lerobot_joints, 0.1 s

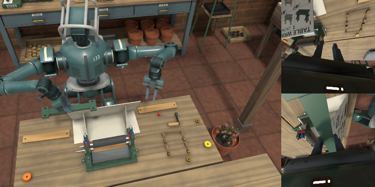R joints 98 55 -75 120 -66 83 159, 367 -128 310, 0 41 -91, -100 0 1, 36. L joints 111 87 -86 125 -79 85 10, 386 325 313, 36 -21 -91, 49 87 0, 30. Torso joints 408. Base. Camera 1301 -16 1372, -66 20 -73, 24 97 5
{"right_j1.pos": 97.6, "right_j2.pos": 54.9, "right_j3.pos": -75.2, "right_j4.pos": 120.2, "right_j5.pos": -66.1, "right_j6.pos": 83.4, "right_j7.pos": 158.8, "right_grip.pos": 32, "left_j1.pos": 110.8, "left_j2.pos": 87.0, "left_j3.pos": -86.2, "left_j4.pos": 124.9, "left_j5.pos": -78.9, "left_j6.pos": 84.8, "left_j7.pos": 10.5, "left_grip.pos": 28, "t1.pos": 408.3, "forward.pos": 0.0, "left.pos": 0.0, "turn_left.pos": 0.0}

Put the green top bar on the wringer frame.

{"right_j1.pos": 97.0, "right_j2.pos": 43.6, "right_j3.pos": -77.2, "right_j4.pos": 110.5, "right_j5.pos": -70.4, "right_j6.pos": 81.7, "right_j7.pos": 159.6, "right_grip.pos": 0, "left_j1.pos": 110.8, "left_j2.pos": 87.1, "left_j3.pos": -86.2, "left_j4.pos": 125.0, "left_j5.pos": -78.9, "left_j6.pos": 84.7, "left_j7.pos": 10.4, "left_grip.pos": 28, "t1.pos": 408.5, "forward.pos": 0.0, "left.pos": -0.1, "turn_left.pos": 0.0}
